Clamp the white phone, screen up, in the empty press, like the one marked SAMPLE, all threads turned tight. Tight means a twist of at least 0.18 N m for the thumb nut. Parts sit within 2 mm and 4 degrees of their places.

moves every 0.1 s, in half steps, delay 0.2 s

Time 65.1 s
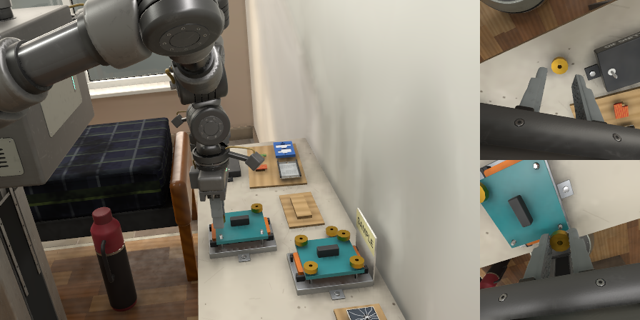C525 R479625443500600500497500400023e479514397 L473633510500600500551500586034e476539565

R498532500500488500500
R498536500
R500526498
R500518500
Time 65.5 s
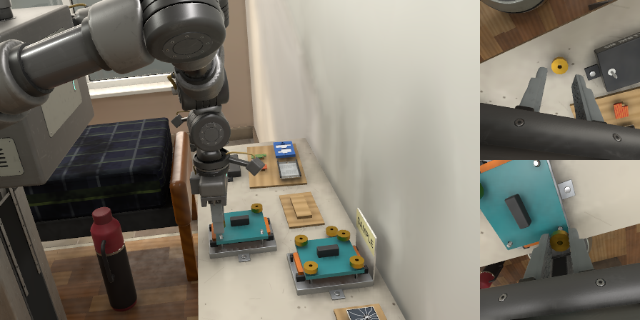C525 R479629443499600500502500400023e480517398 L473633510500600500551500586034e476539565

R500514500500508498500
R500508502500546500500
R500504500500590500500e505532483
R498500500500618500500
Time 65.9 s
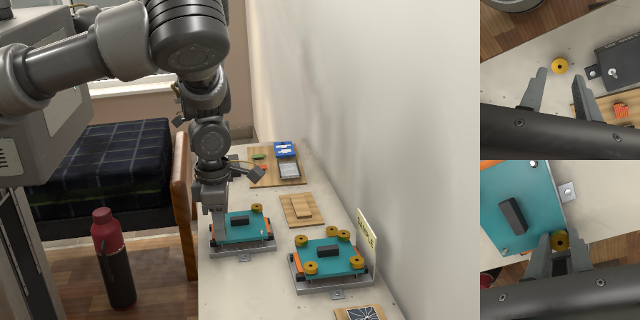C525 R479633443500600500498500400023e481520398 L473633510500600500551500586034e476539565

R498500500500624500500
R498500500500626500500
R498500500500626500500e501516492
R498500502500624500500
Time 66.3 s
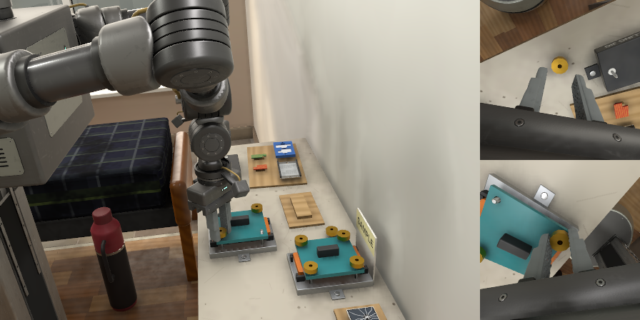C525 R479633443500600500430500429023e482525395 L473633510500600500551500586034e476539565

R500500502500624500500
R500500502500624500500e501512492
R500500502500626500500
R500500502500624500500
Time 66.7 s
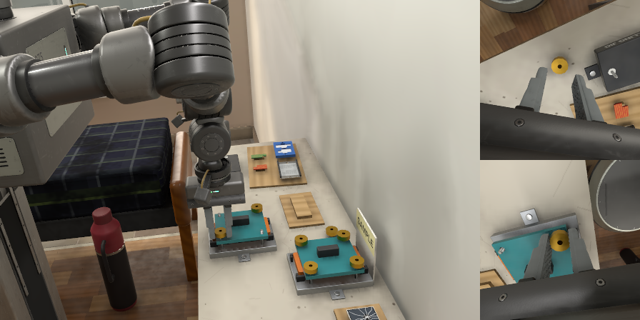C525 R479633443500600500401500516023e482529393 L473633510500600500551500586034e477539565

R500500502500624500500e501514494
R500500502500624500500
R500500502500626500500
R500498500500624500500e499510492
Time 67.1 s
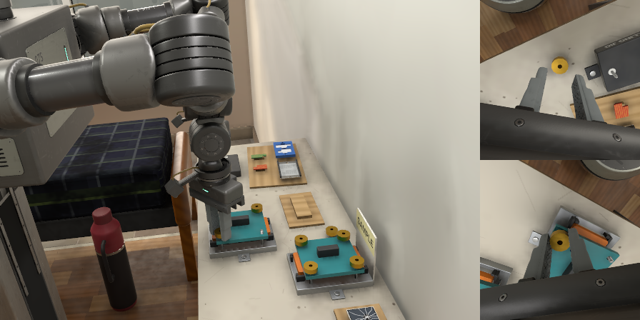C525 R479633443500600500437500578023e483531391 L473633510500600500551500586034e476539565

R500498500500622500500
R500498500500624500500
R500498500500624500500e500510498
R500498500500626500500
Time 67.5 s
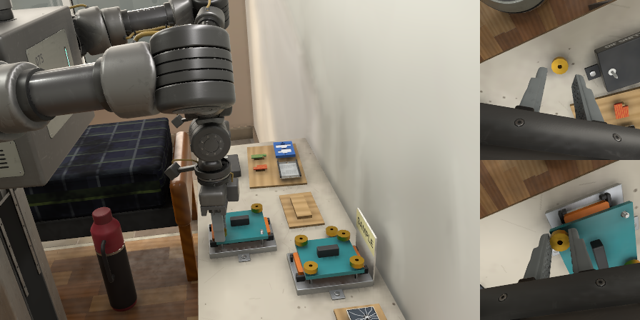C525 R479633443500600500525500597023e483534390 L473633510500600500551500586034e476539565

R500498500500624500500e500498502
R500498500500624500500
R500498500500624500500
R500498500500624500500e500508498
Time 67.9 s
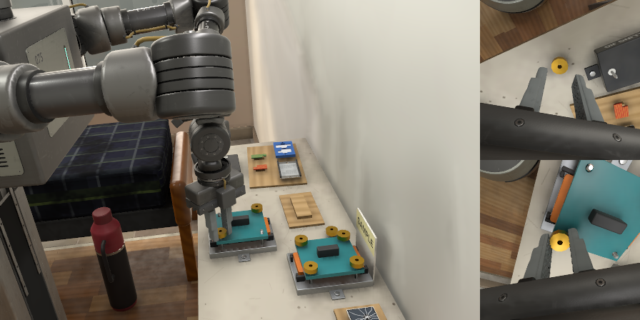C525 R479633443500600500584500554023e483535389 L473633510500600500551500586034e476539565

R500498500500624500500
R500498500500624500500
R500498500500624500500
R498498500500624500500e500506500
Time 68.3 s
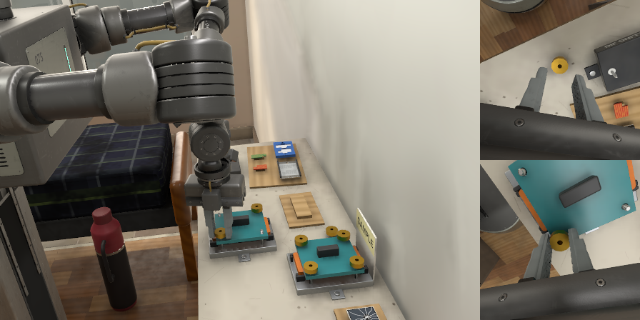C525 R479633443500600500597500474023e483537389 L473633510500600500551500586034e476539565

R498498500500618500500
R498498500500580500500
hold
hold
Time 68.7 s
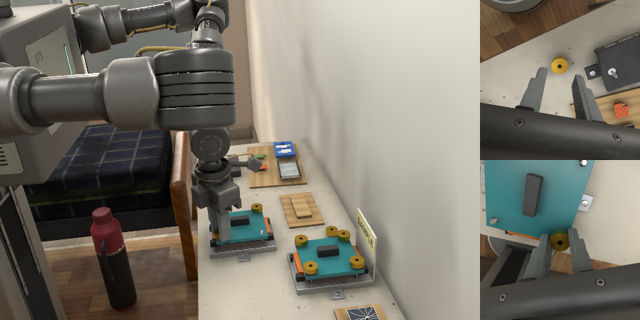C525 R479633443500600500549500413023e483539388 L473633510500600500551500586034e477538565

hold
R498498500500500500510
hold
hold
hold
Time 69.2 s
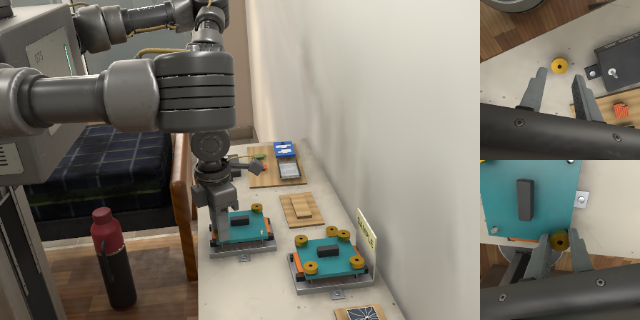C525 R479633443500600500543500410026e483540388 L473633510500600500551500586034e477539565

R500500500500492500500
R502500500500454500500
R502500500500410500500
R500498500500382500500e499488504
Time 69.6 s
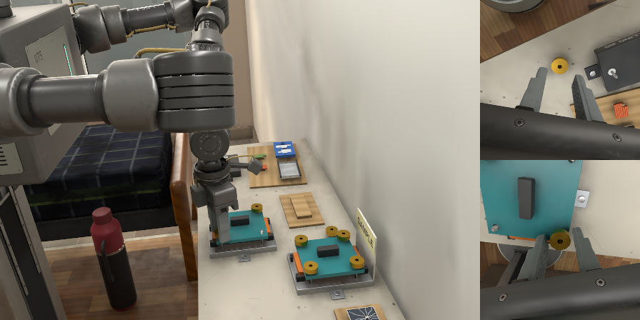C525 R479633443500600500552500414033e483539388 L473633510500600500551500586034e477539565

R498498500500376500500
R498498502500374500500e501480508
R500500500500372500500
R500500500500374500500
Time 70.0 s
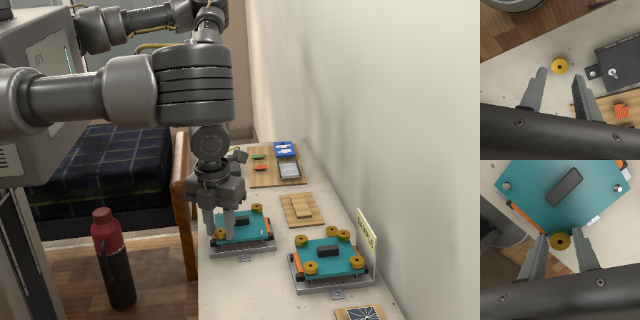C525 R479633443500600500595500468033e483538388 L473633510500600500551500586034e476539565

R500502500500376500500
R500498500500374500500e499484508
R500498500500374500500
R498498500500374500500
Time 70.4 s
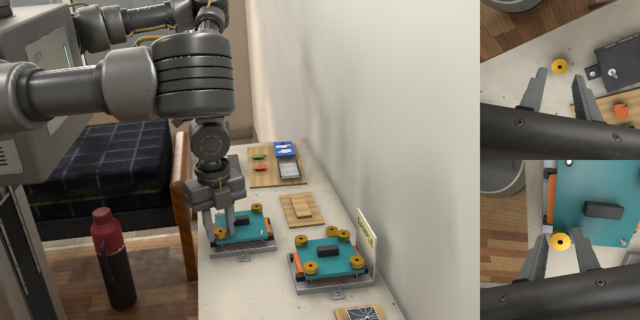C525 R479633443500600500580500559033e483535390 L473633510500600500551500586034e477539565

R500498502500374500500
R500500500500374500500e500482510
R500500498500376500500
R500498500500376500500
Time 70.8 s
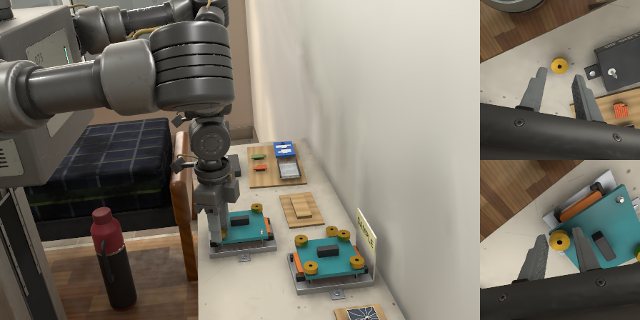C525 R479633443500600500509500600033e483532391 L473633510500600500551500586034e476539565

R498500500500374500500
R500500502500376500500e499484506
R500500500500376500500
R500500500500376500500
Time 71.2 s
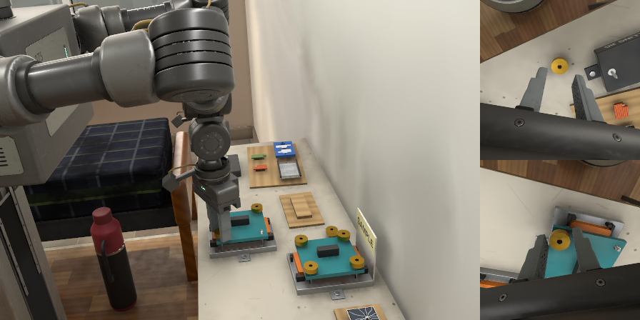C525 R479633443500600500431500573033e482529393 L473633510500600500551500586034e477539565

R500498500502374500500e497484504
R500500500500374500500
R500498500500374500500
R500500500500374500500
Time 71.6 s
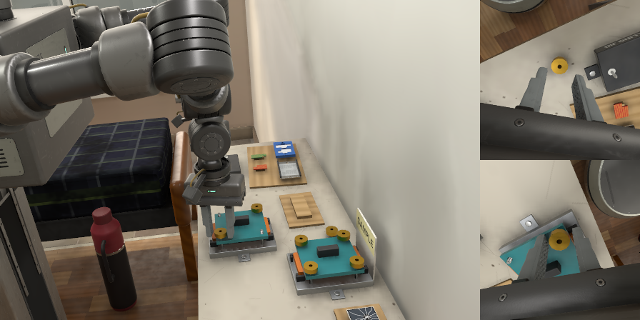C525 R479633443500600500400500508033e482527394 L473633510500600500551500586034e476539565

R500500500500374500500
R500500500500376500500e501502496
R500500500500384500500
R500500498500422500500
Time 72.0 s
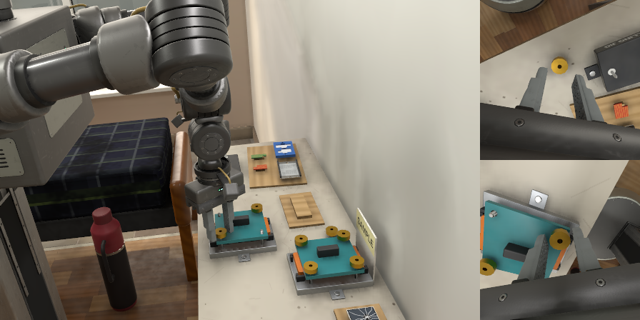C525 R479633443500600500429500430033e482525395 L473633510500600500551500586034e476539565

R500500500500466500500
hold
hold
hold
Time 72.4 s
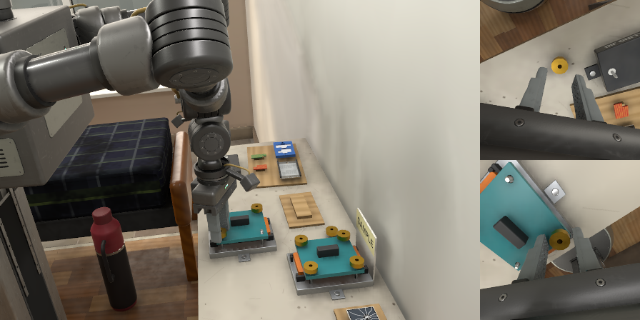C525 R479633443500600500466500406033e482525395 L473633510500600500551500586034e476539565

R500500500500500500467
hold
hold
hold
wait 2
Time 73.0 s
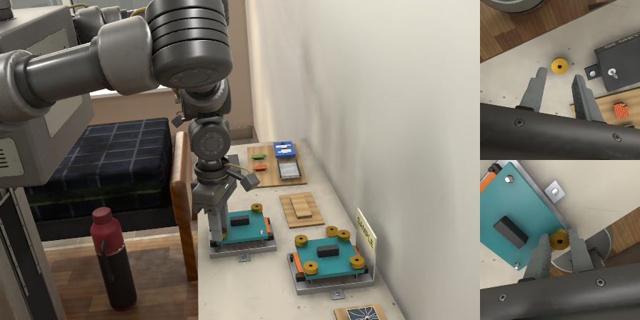C525 R479633443500600500466500406023e482525395 L473633510500600500551500586034e476539565

R500500500500524500500
R500500500500566500500
R500500500500602500500
R500500500500616500500
R500500500500618500500e501510492
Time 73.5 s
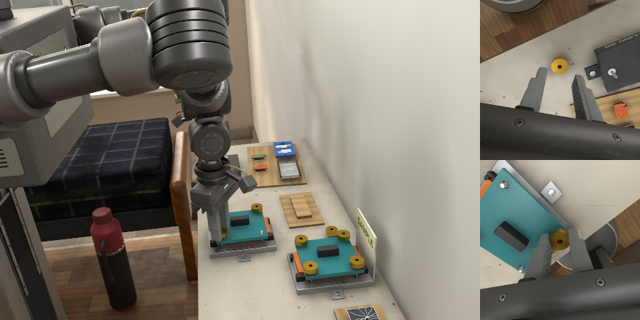C525 R479633443500600500450500414023e482526394 L473633510500600500551500586034e476539565

R500500500500620500500
R500500500500620500500
R500500500500618500500
R500500500500618500500e501510496
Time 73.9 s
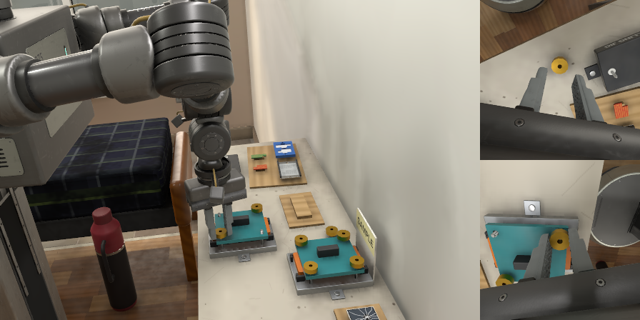C525 R479633443500600500403500475023e482528393 L473633510500600500551500586034e476539565

R498500500500620500500
R498500500500618500500
R498500500500618500500
R498500500500618500500
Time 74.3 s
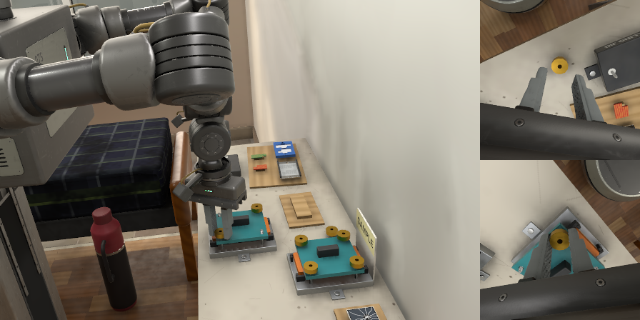C525 R479633443500600500415500552023e483531391 L473633510500600500551500586034e476539565

R498500500500618500500e500510498
R498500500500618500500
R498500500500620500500
R498500500500620500500
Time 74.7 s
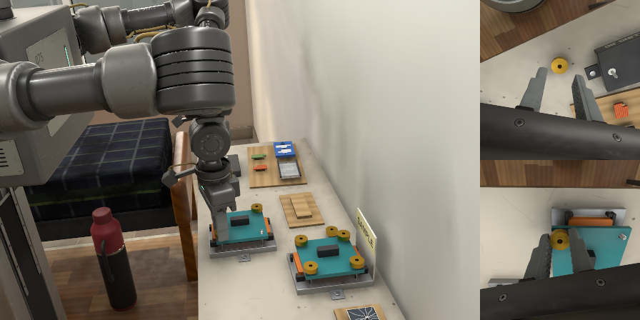C525 R480633443500600500477500597023e483534390 L473633510500600500551500586034e476539565

R498500500500618500500e500508500
R498500502500618500500
R498500502500620500500
R498500502500618500500
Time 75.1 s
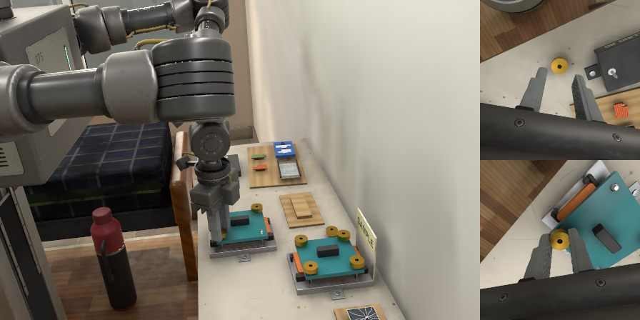C525 R479633443500600500562500578023e483536389 L473633510500600500551500586034e477539565

R498500502500620500500
R500500502500618500500e500506498
R500500502500618500500e501484508
R500500502500618500500
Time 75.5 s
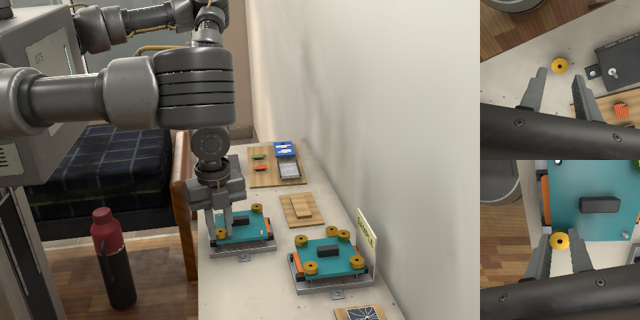C525 R479633443500600500598500519023e483539388 L473633510500600500551500586034e477539565

R500500502500620500500e500496502
R500500502500620500500
R500500502500618500500
R500500500500594500500
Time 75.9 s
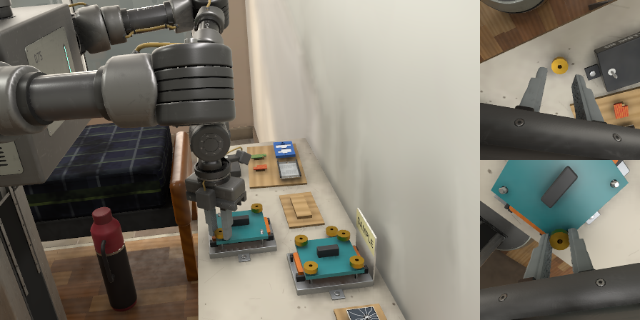C525 R479633443500600500582500443023e483538388 L473633510500600500551500586034e477539565

R500500500500554500500
hold
hold
hold
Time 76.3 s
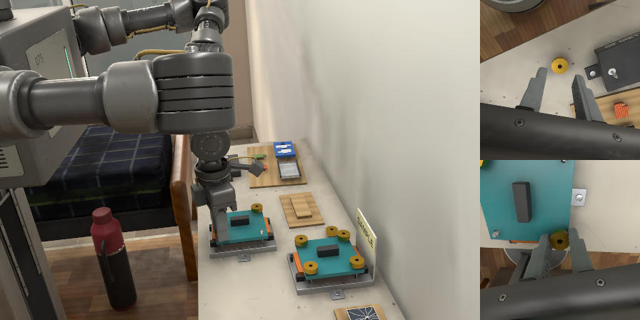C525 R479633443500600500534500406023e483540388 L473633510500600500551500586034e476539565

R500500500500498500510
hold
R500500500500500500500
hold
hold
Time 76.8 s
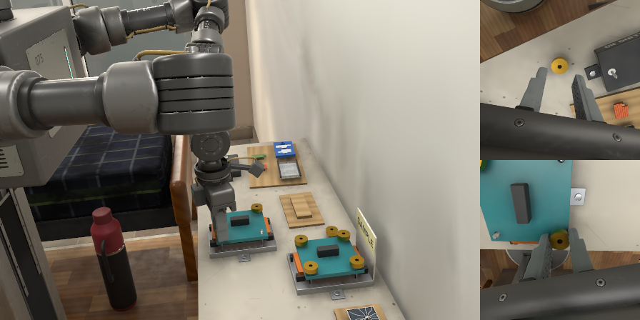C525 R479633443500600500533500406023e483540388 L473633510500600500551500586034e476539565

hold
R500500500500474500500
R500500500500430500500e501484506
R500500500500392500500
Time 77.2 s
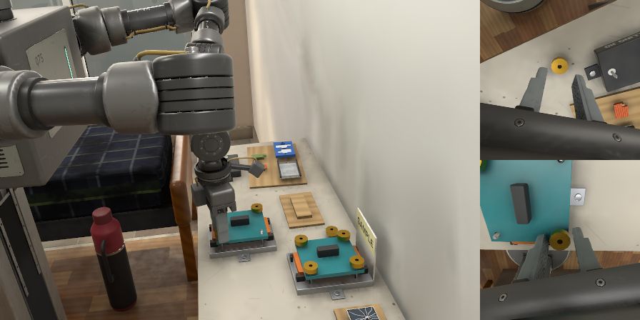C525 R479633443500600500533500406033e483540388 L473633510500600500551500586034e476539565

R500500500500378500500
R498500502500374500500
R500498500500374500500
R500500500500374500500e500484510
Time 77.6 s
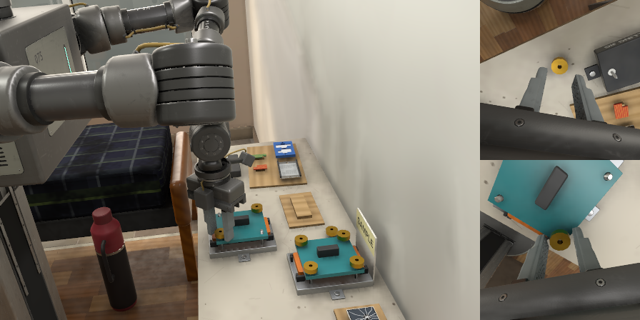C525 R479633443500600500586500449033e483538388 L473633510500600500551500586034e477539565

R500500500500374500500
R500500500500374500500
R498500500500376500500
R500500500500374500500e499484506
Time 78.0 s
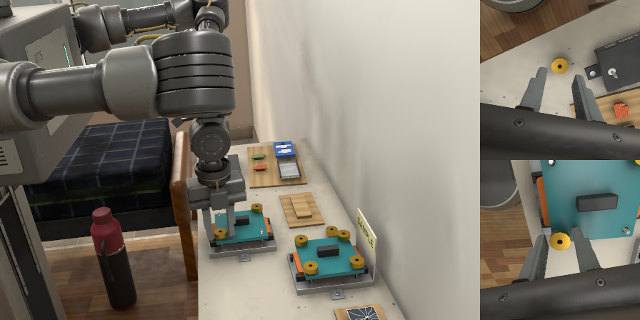C525 R479633443500600500591500541033e483535390 L473633510500600500551500586034e477539565

R500500500500374500500
R500498500500374500500
R498498500500374500500e499484506
R500498500502374500500
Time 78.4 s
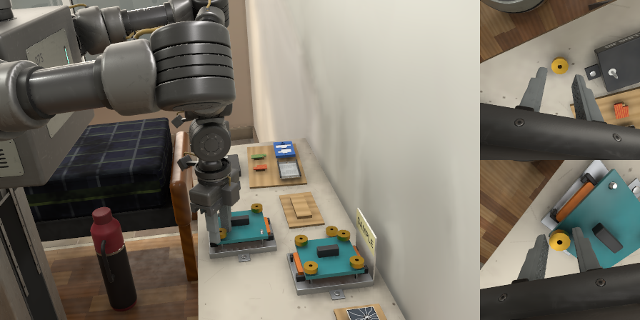C525 R479633443500600500540500592033e483533391 L473633510500600500551500586034e476539565

R500500500502374500500
R500500500500374500500e499482506
R500500500500374500500
R500500500500374500500
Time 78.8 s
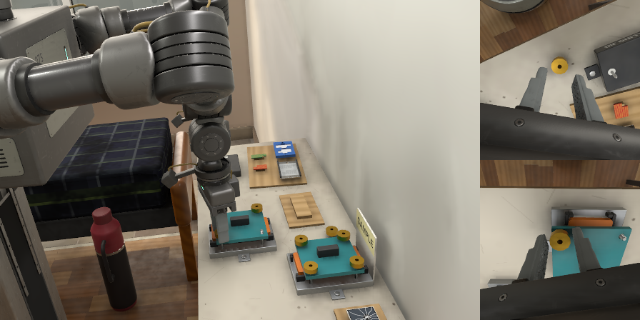C525 R479633443500600500458500591033e482530392 L473633510500600500551500586034e476539565

R500500500500376500500
R500500500500376500500e500484512
R500500500500374500500
R500498500500374500500
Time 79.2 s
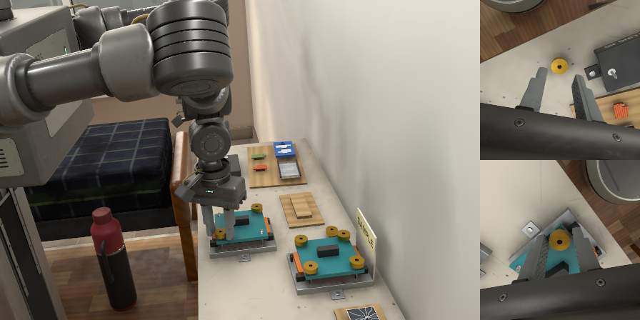C525 R479633443500600500404500529033e482528393 L473633510500600500551500586034e476539565

R500500500500374500500
R500500500500374500500e500504498
R500500500500374500500
R500500500500402500500
